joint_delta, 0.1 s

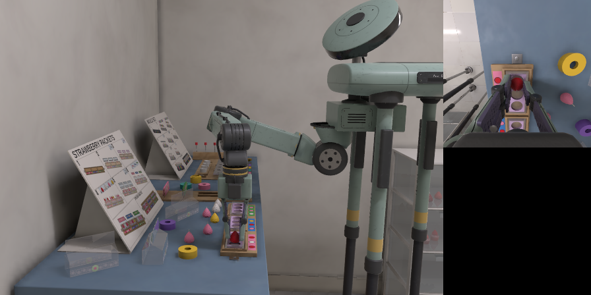R joints 8 107 -85 110 108 -88 13, 523 347 54, 0 0 -100, 100 0 0, 22. Torso joints 593. Base. Camera 491 1389 447, 6 -98 -16, -100 -7 1

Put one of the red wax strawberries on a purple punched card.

R500496495503494504501497 B500500500
